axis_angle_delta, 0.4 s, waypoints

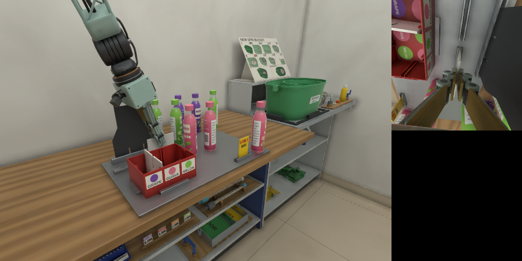R 518 -639 86, 0 -34 -94, 100 0 0, 3. Camera -124 -317 383, 74 -57 -35, -62 -79 -3

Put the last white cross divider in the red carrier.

position: -1.5 0.5 7.3; rotation: -0.02 0.00 1.00 13.0; gripper: 0.0
